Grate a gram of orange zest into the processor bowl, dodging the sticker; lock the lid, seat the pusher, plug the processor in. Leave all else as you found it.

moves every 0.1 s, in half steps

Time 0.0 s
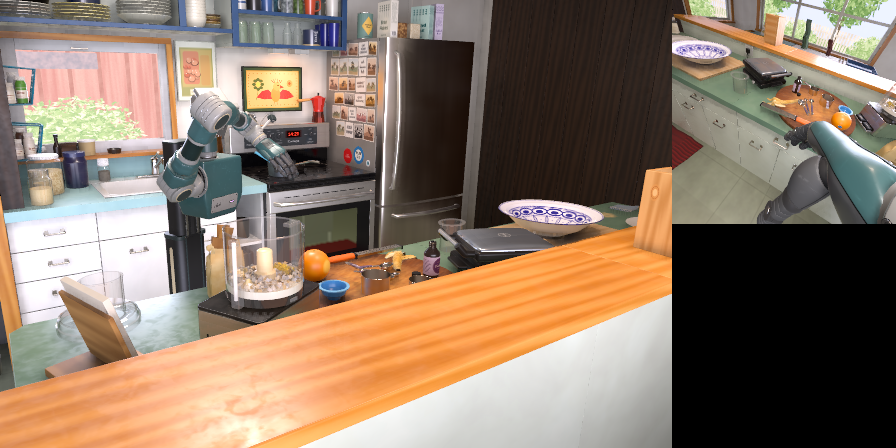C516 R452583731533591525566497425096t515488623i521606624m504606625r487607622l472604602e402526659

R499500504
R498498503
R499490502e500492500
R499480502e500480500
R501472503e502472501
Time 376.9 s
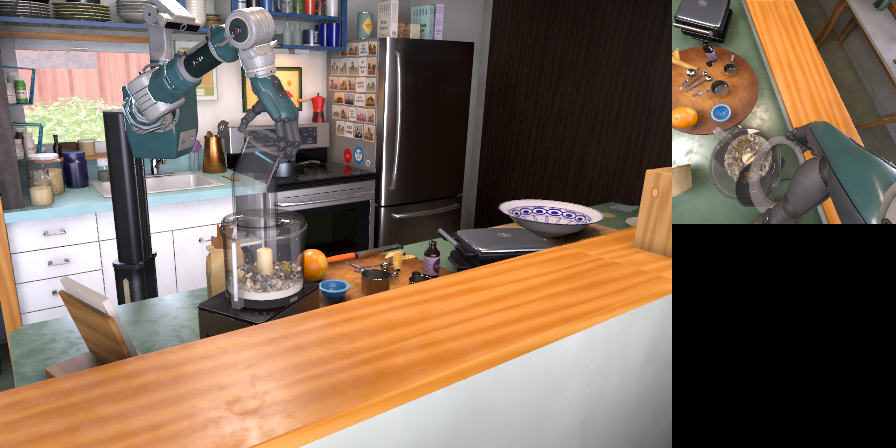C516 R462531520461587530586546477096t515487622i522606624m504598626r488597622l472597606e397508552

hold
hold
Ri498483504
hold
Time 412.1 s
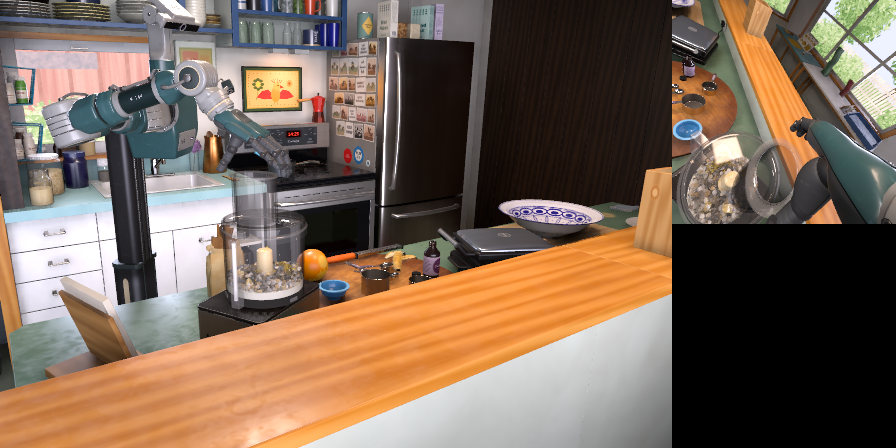C516 R454548524502600506597499474096t515471613i521622614m504623615r487623611l472617592e353524544

hold
hold
hold
hold
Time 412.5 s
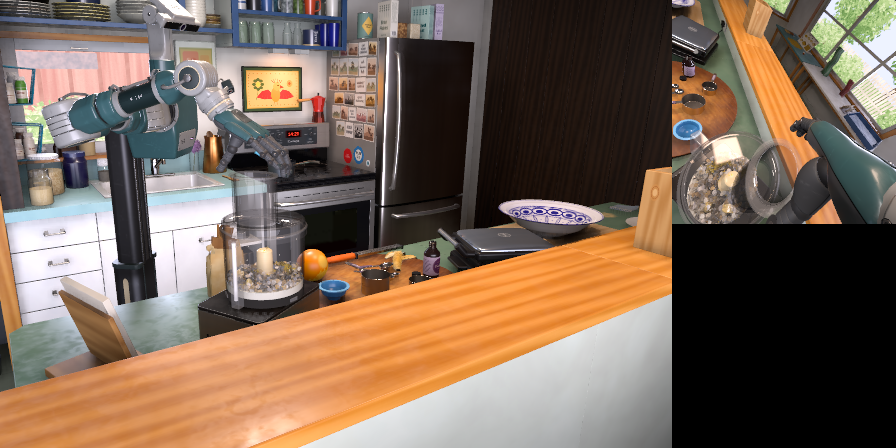C516 R454548524502600506597499474096t515471613i521622614m504623615r487623611l471617592e353524544

hold
hold
hold
hold
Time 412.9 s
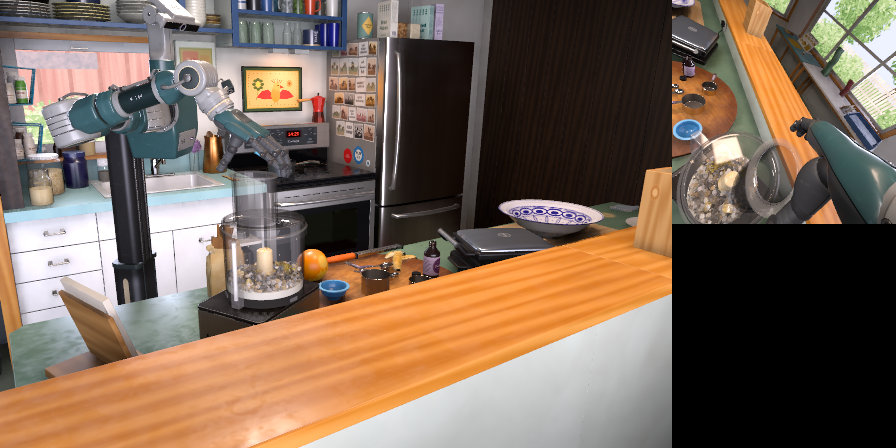C516 R454548524502600506597499474096t515471613i521622614m504623615r487623611l471618592e353524544

hold
hold
hold
hold
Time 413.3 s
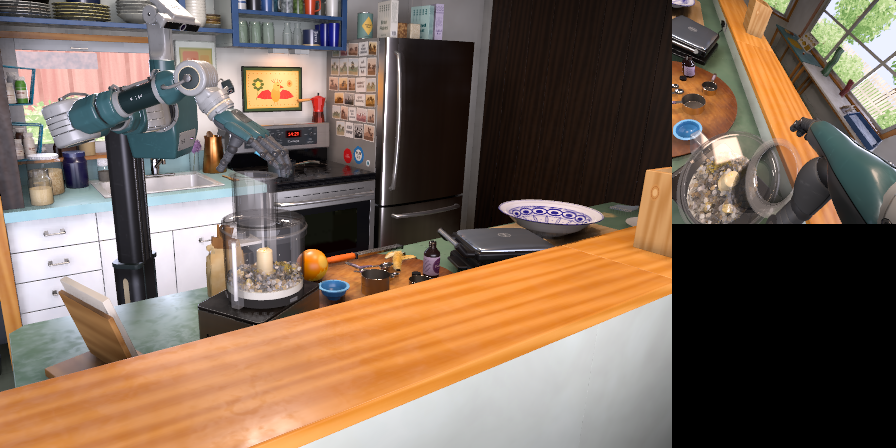C516 R454548524502600506597499474096t515471613i521622614m504623615r487623611l471618592e353524544

hold
hold
hold
hold
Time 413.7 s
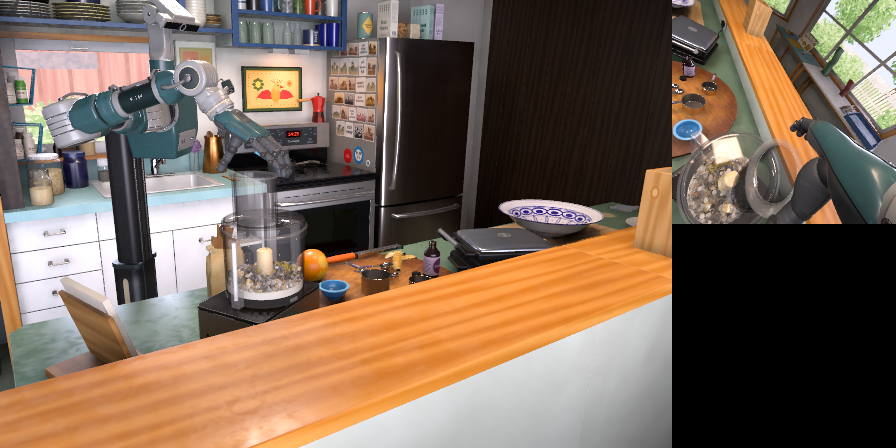C516 R454548524502600506597499474096t515471613i521622614m504623615r487623611l471618592e353524544

hold
hold
hold
hold
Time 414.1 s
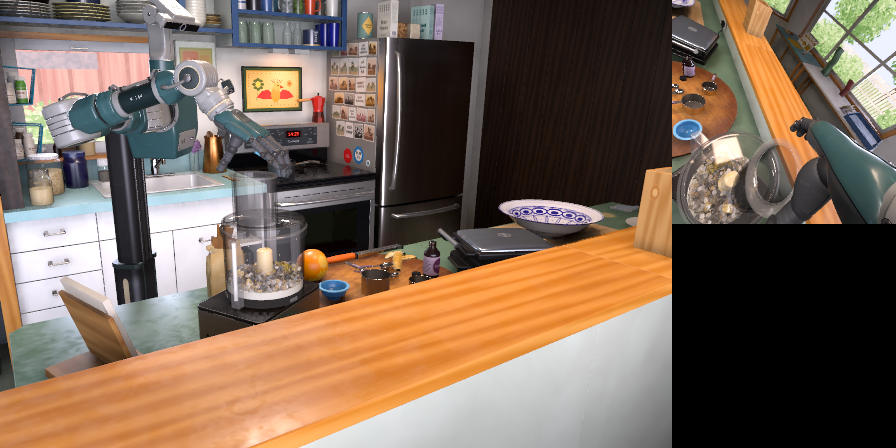C516 R454548524502600506597499474096t515471613i521622614m504623615r487623611l471618592e353524544

hold
hold
hold
hold
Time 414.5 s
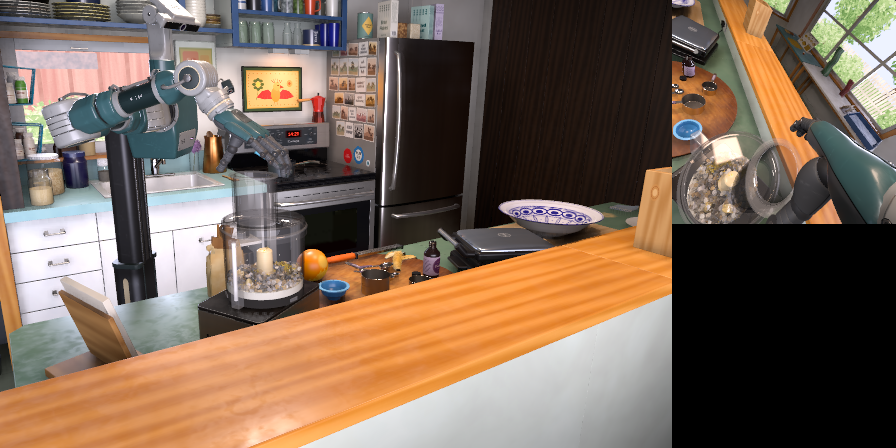C516 R454548524502600506597499474096t515471613i521622614m504623615r487623611l471618592e353524544

hold
hold
hold
hold
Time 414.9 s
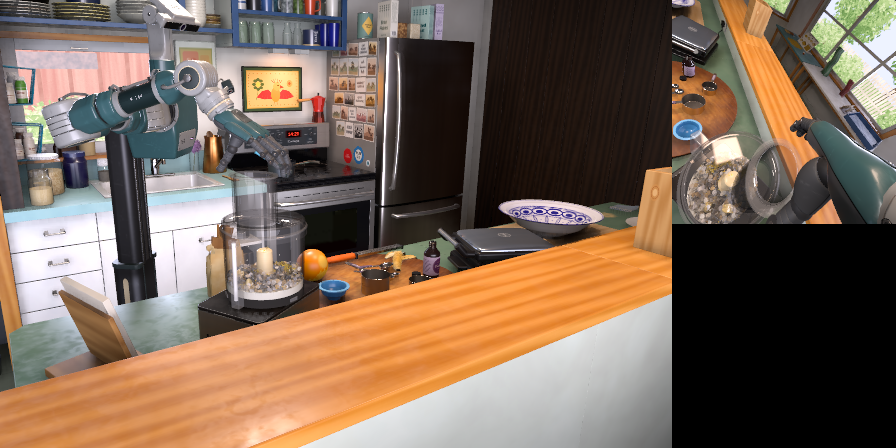C516 R454548524502600506597499474096t515471613i521622614m504623615r487623611l471618592e353524544

hold
hold
hold
hold
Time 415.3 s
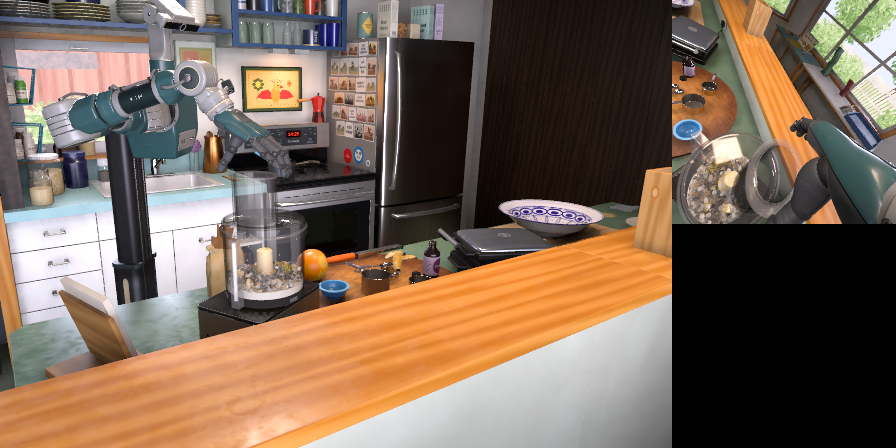C516 R454548524502600506597499474096t515471613i521622614m504623615r487623611l471618592e353524544

hold
hold
hold
hold
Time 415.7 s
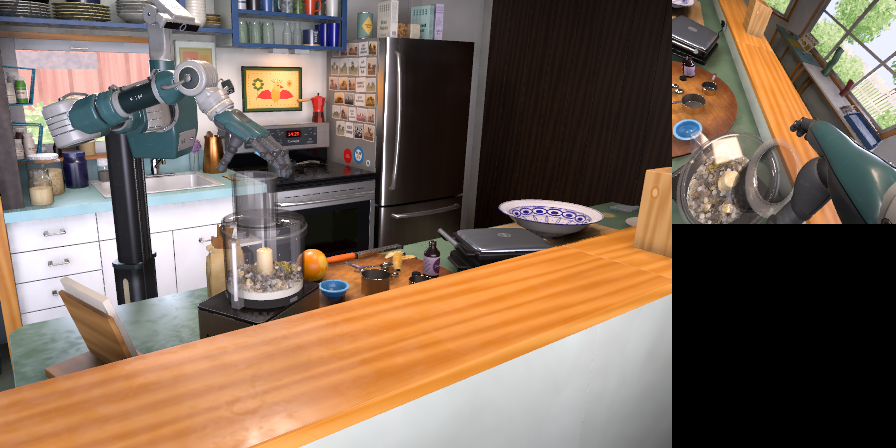C516 R454548524502600506597499474096t515471613i521622614m504623615r487623611l471618592e353524544

hold
hold
hold
hold
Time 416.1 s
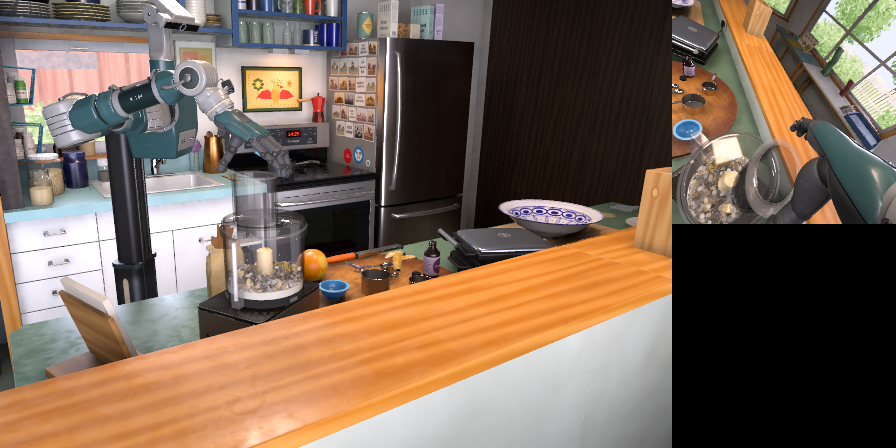C516 R454548524502600506597499474096t515471613i521622614m504623615r487623611l471618592e353524544

hold
hold
hold
hold
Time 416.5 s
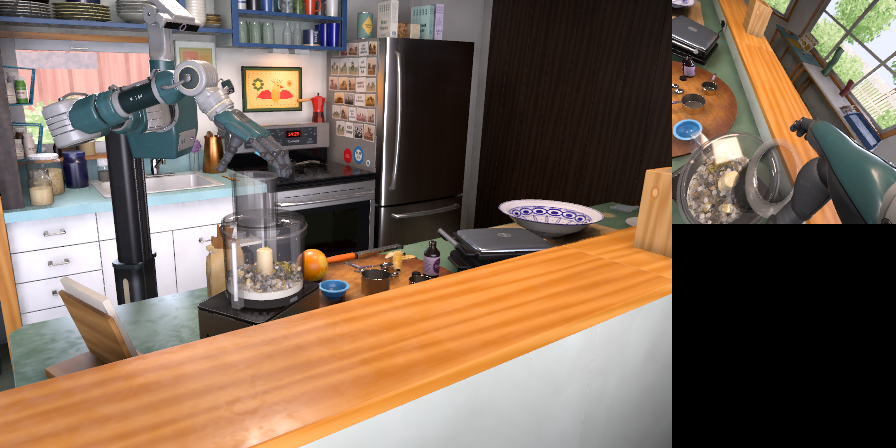C516 R454548524502600506597499474096t515471613i521622614m504623615r487623611l471618592e353524544

hold
hold
hold
hold
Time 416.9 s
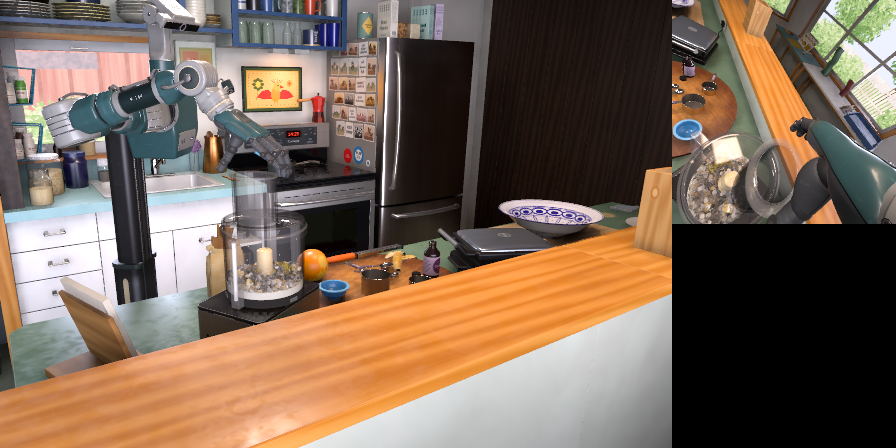C516 R454548524502600506597499474096t515471613i521622614m504623615r487623611l471618592e353524544

hold
hold
hold
hold
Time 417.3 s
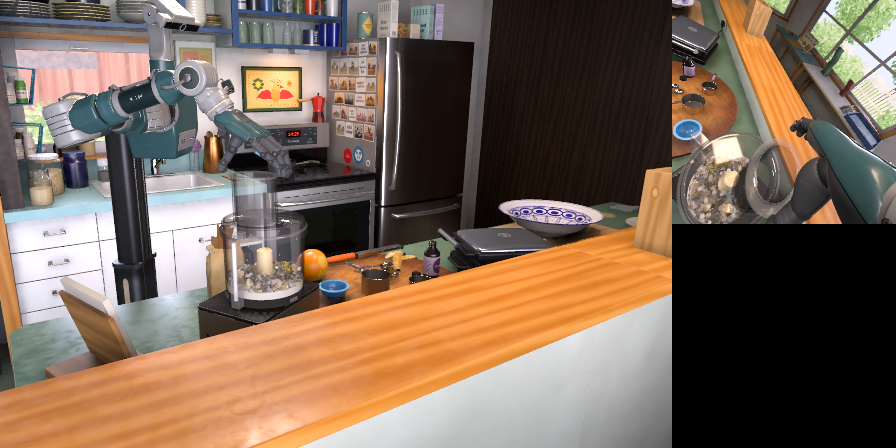C516 R454548524502600506597499474096t515471613i521622614m504623615r487623611l471618592e353524544

hold
hold
hold
hold
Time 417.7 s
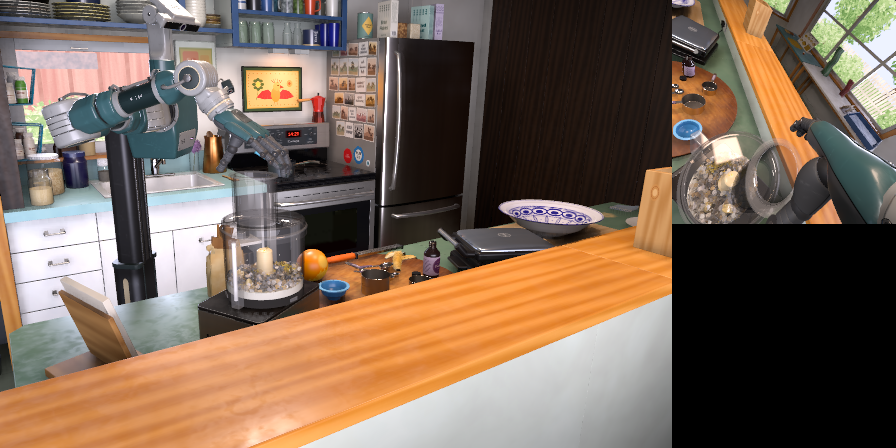C516 R454548524502600506597499474096t515471613i521622614m504623615r487623611l471618592e353524544

hold
hold
hold
hold
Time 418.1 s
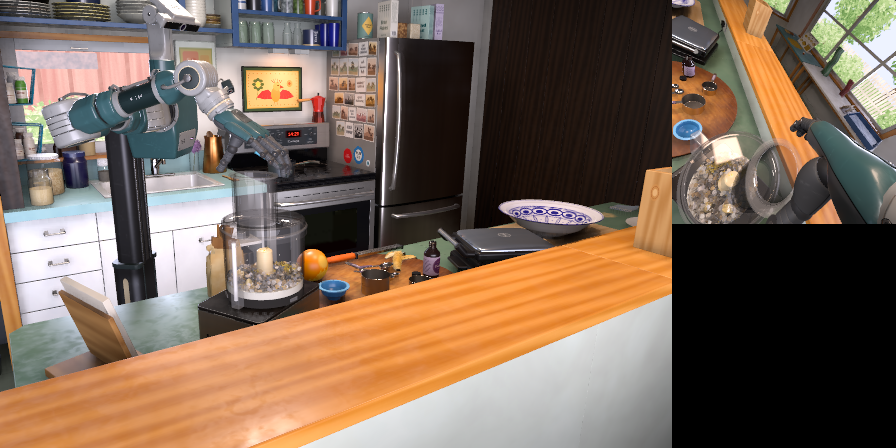C516 R454548524502600506597499474096t515471613i521622614m504623615r487623611l471618592e353524544

hold
hold
hold
hold
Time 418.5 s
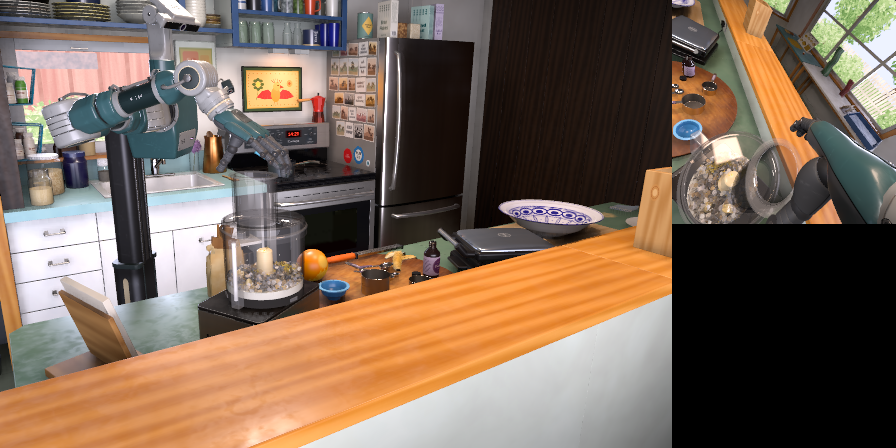C516 R454548524502600506597499474096t515471613i521622614m504623615r487623611l471618592e353524544

hold
hold
hold
hold
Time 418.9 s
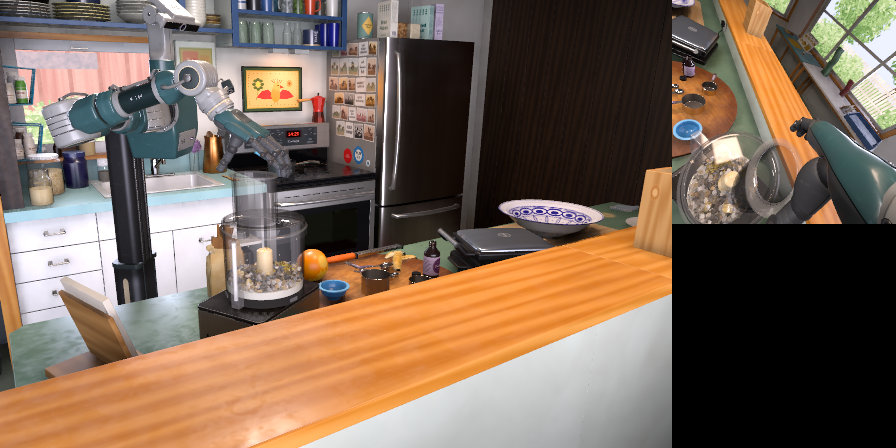C516 R454548524502600506597499474096t515471613i521622614m504623615r487623611l471618592e353524544

hold
hold
hold
hold
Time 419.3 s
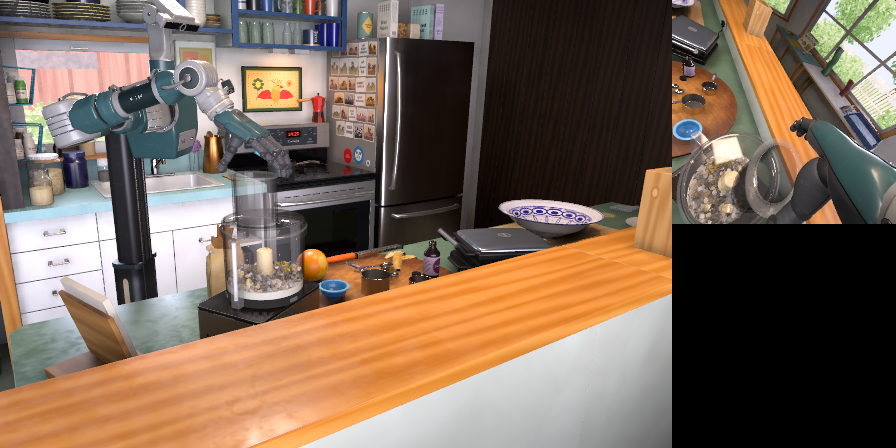C516 R454548524502600506597499474096t515471613i521622614m504623615r487623611l471618592e353524544

hold
hold
hold
hold
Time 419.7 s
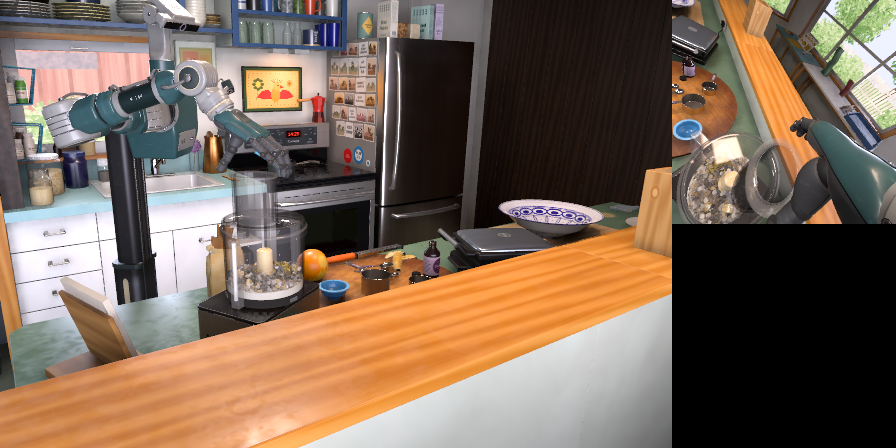C516 R454548524502600506597499474096t515471613i521622614m504623615r487623611l471618592e353524544

hold
hold
hold
hold
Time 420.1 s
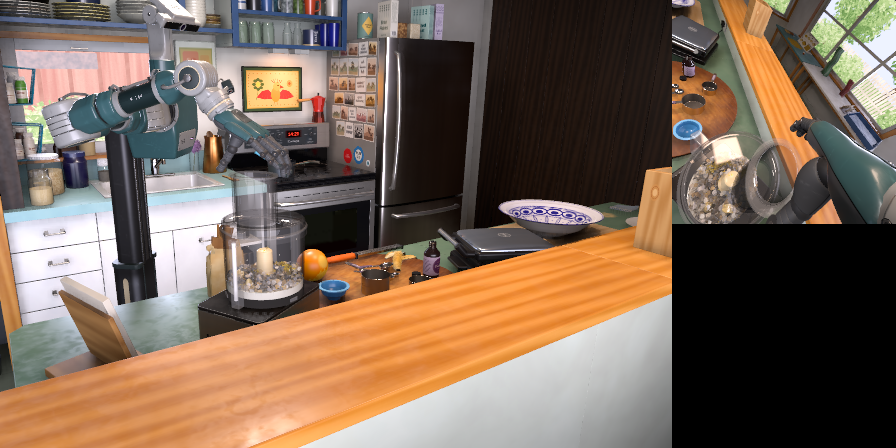C516 R454548524502600506597499474096t515471613i521622614m504623615r487623611l471618592e353524544

hold
hold
hold
hold
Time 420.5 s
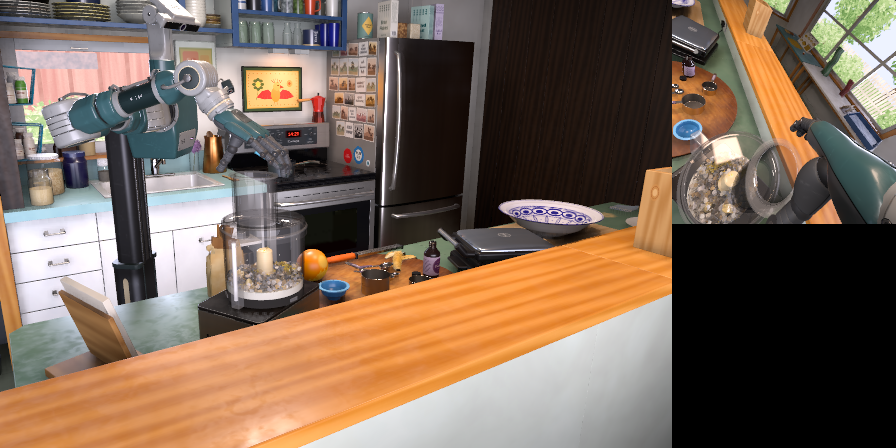C516 R454548524502600506597499474096t515471613i521622614m504623615r487623611l471618592e353524544

hold
hold
hold
hold
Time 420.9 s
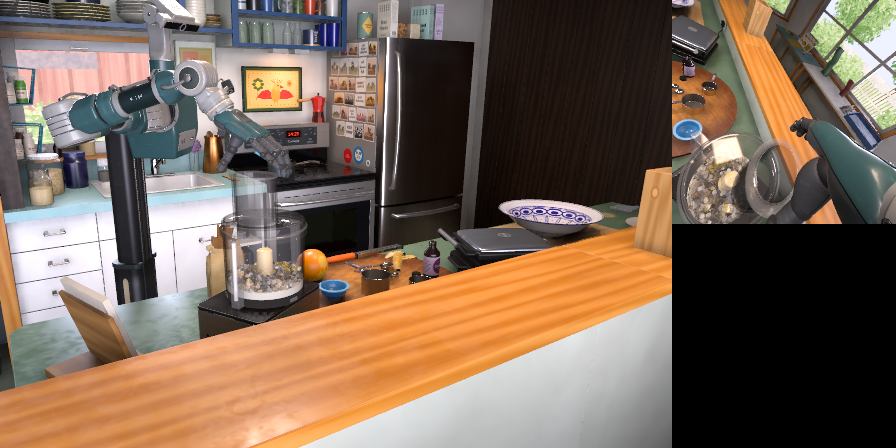C516 R454548524502600506597499474096t515471613i521622614m504623615r487623611l471618592e353524544

hold
hold
hold
hold
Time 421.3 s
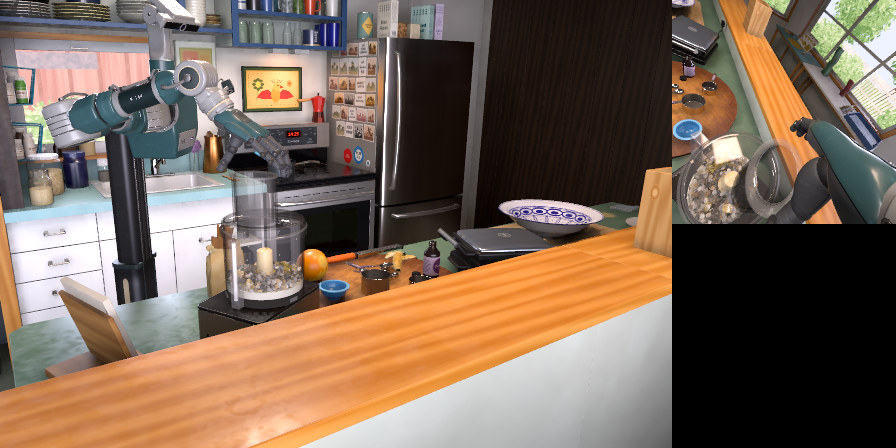C516 R454548524502600506597499474096t515471613i521622614m504623615r487623611l471618592e353524544

hold
hold
hold
hold
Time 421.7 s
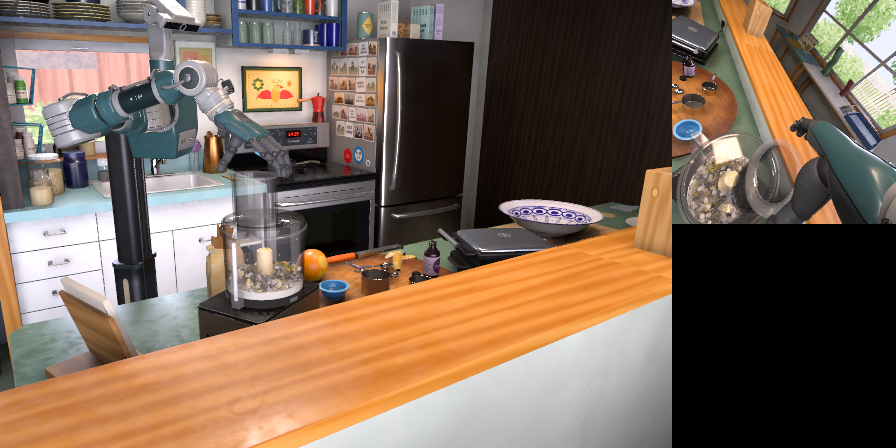C516 R454548524502600506597499474096t515471613i521622614m504623615r487623611l471618592e353524544

hold
hold
hold
hold
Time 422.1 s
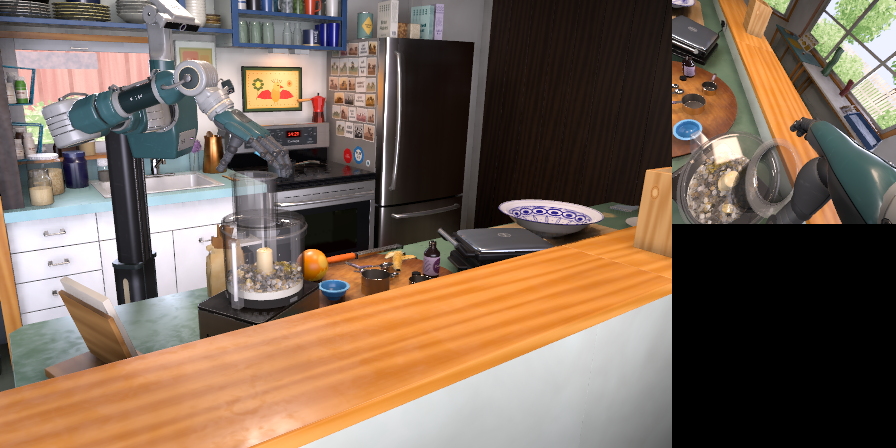C516 R454548524502600506597499474096t515471613i521622614m504623615r487623611l471618592e353524544

hold
hold
hold
hold
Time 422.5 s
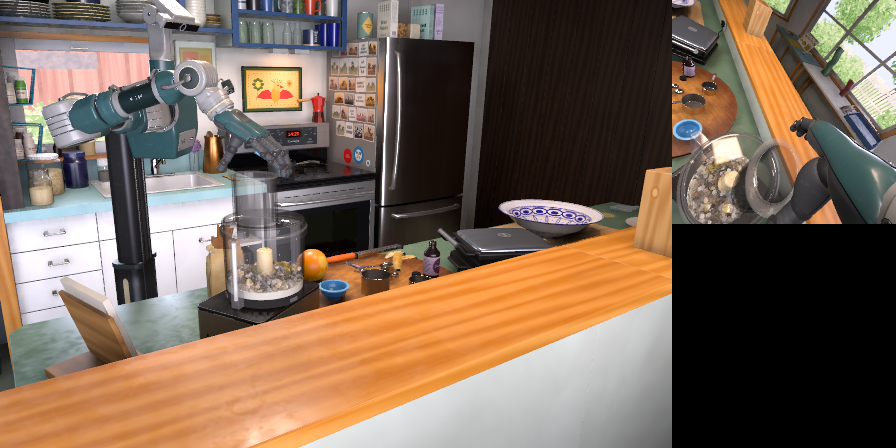C516 R454548524502600506597499474096t515471613i521622614m504623615r487623611l471618592e353524544

hold
hold
hold
hold
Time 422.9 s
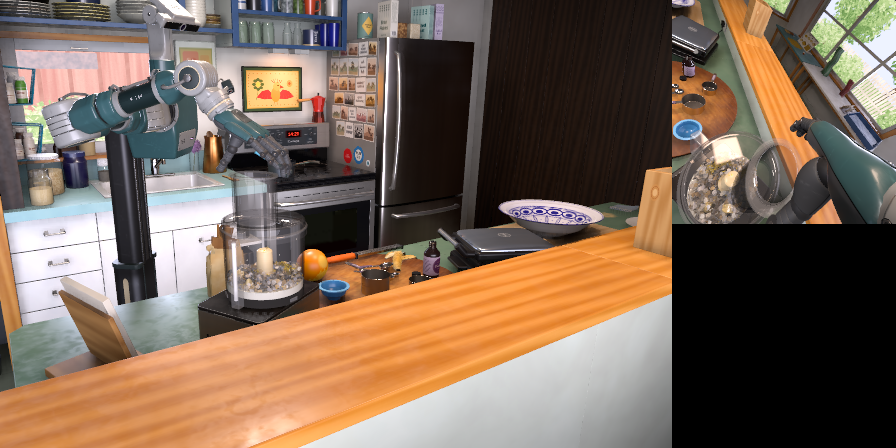C516 R454548524502600506597499474096t515471613i521622614m504623615r487623611l471618592e353524544

hold
hold
hold
hold
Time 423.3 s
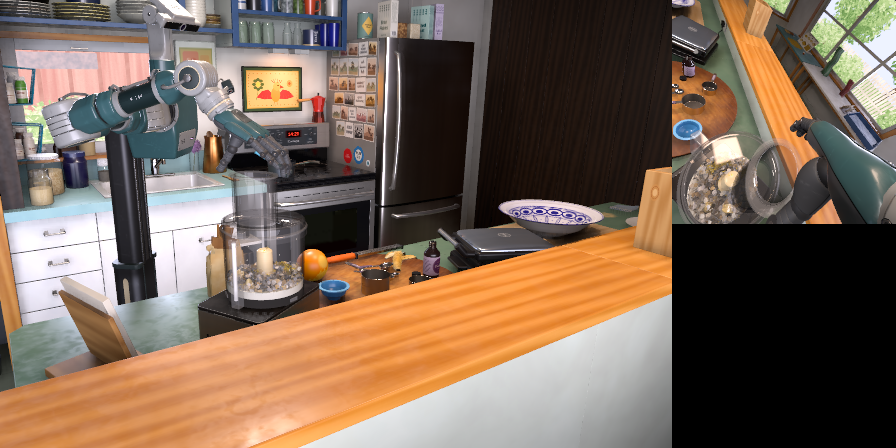C516 R454548524502600506597499474096t515471613i521622614m504623615r487623611l471618592e353524544

hold
hold
hold
hold
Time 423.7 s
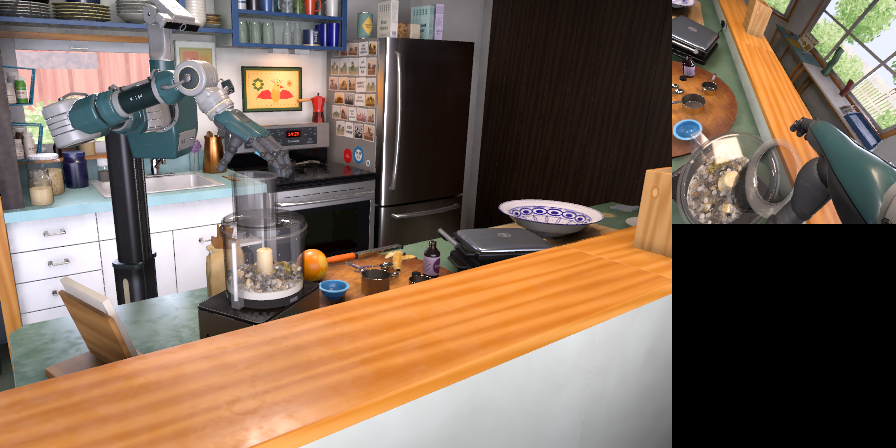C516 R454548524502600506597499474096t515471613i521622614m504623615r487623611l471618592e353524544

hold
hold
hold
hold
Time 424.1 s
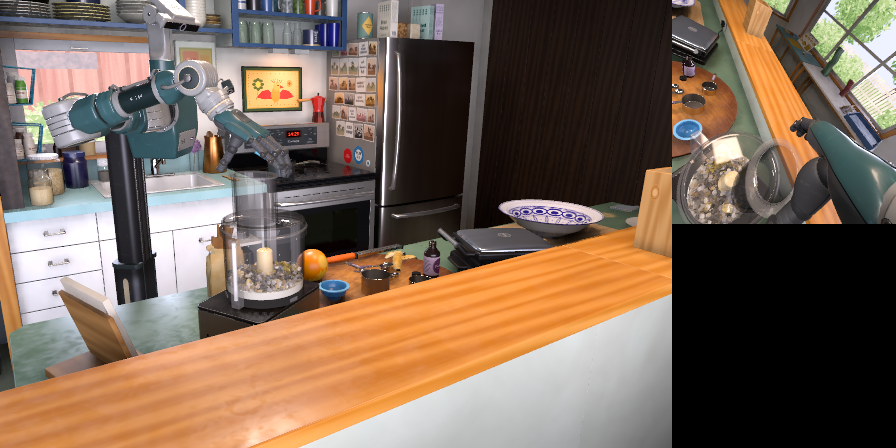C516 R454548524502600506597499474096t515471613i521622614m504623615r487623611l471618592e353524544

hold
hold
hold
hold
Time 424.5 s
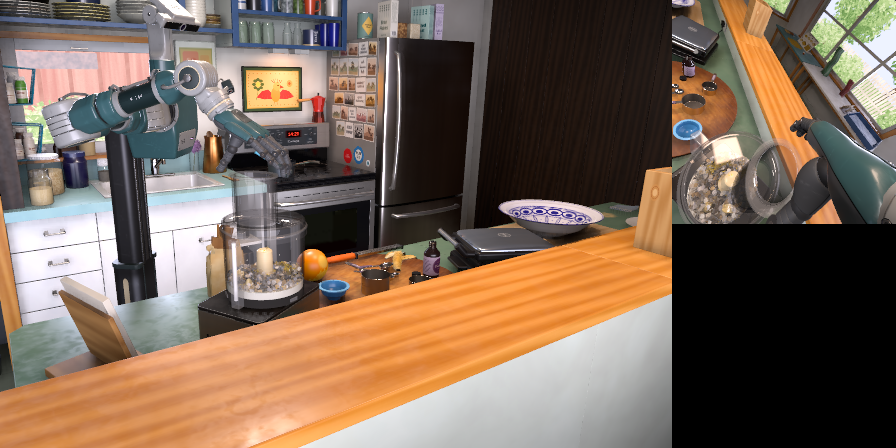C516 R454548524502600506597499474096t515471613i521622614m504623615r487623611l471618592e353524544

hold
hold
hold
hold
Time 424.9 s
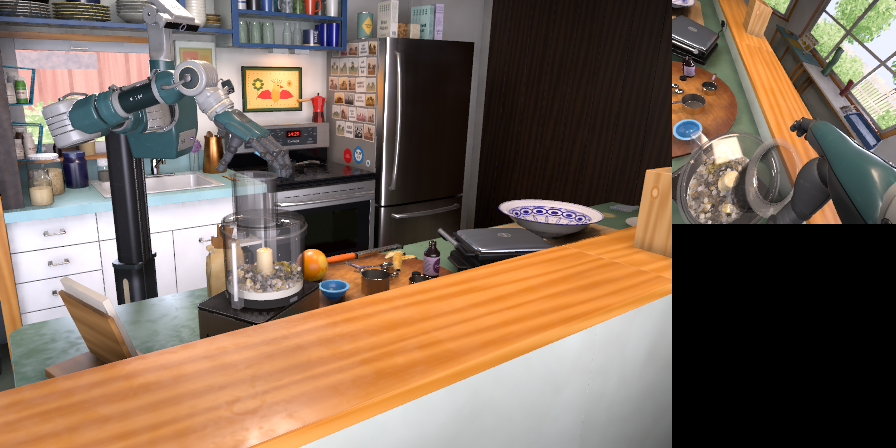C516 R454548524502600506597499474096t515471613i521622614m504623615r487623611l471618592e353524544

hold
hold
hold
hold
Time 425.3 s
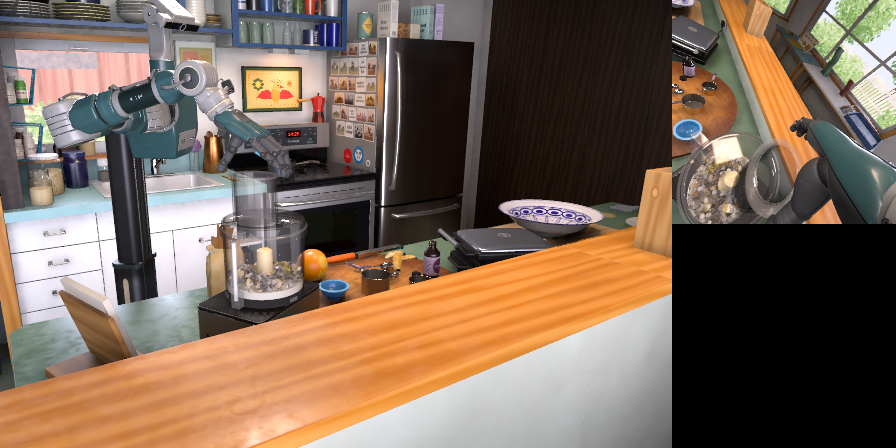C516 R454548524502600506597499474096t515471613i521622614m504623615r487623611l471618592e353524544

hold
hold
hold
hold
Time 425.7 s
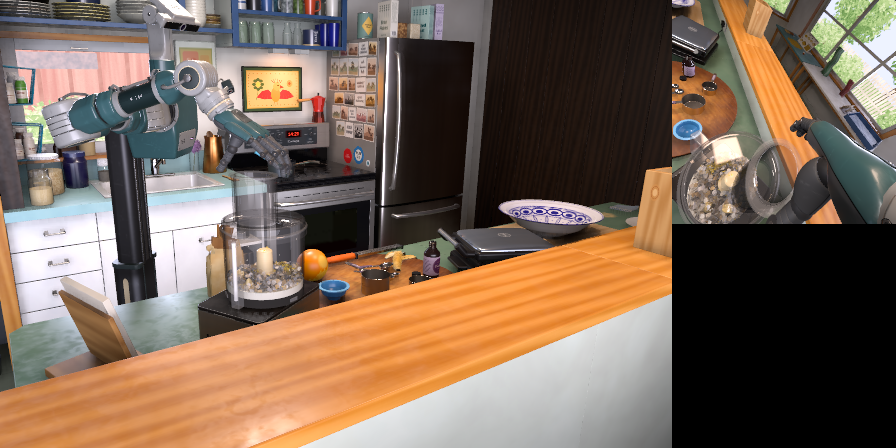C516 R454548524502600506597499474096t515471613i521622614m504623615r487623611l471618592e353524544

hold
hold
hold
R498494503
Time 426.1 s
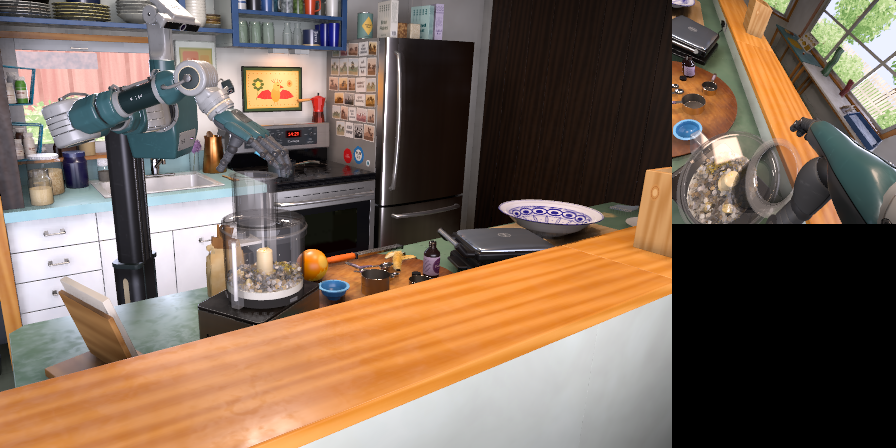C516 R454548524502600506597499474096t515471613i521622614m504623615r487623611l471618592e353524544

R498468503
R496442502
R491434496498510499500
R483440486496522499500
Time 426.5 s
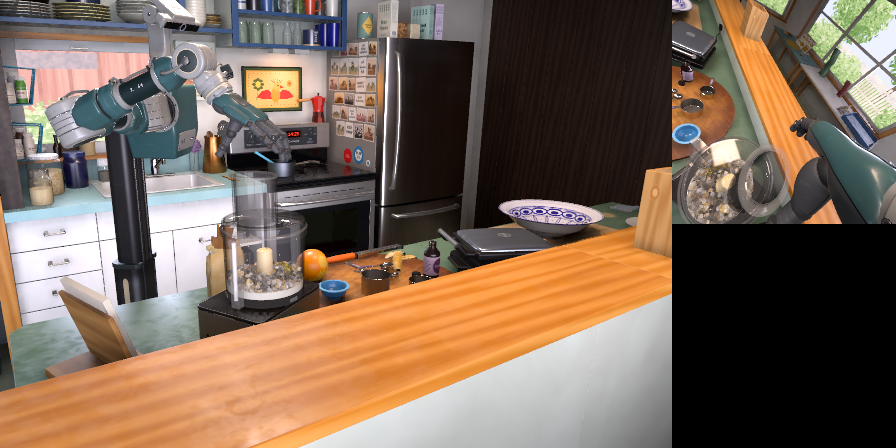C516 R454538523503600506596499471096t515471613i521622614m504623615r488623611l471618592e355523544

R474460478496530499500
R470480473496534499500
R469492470494536498500
R471498471494536498500
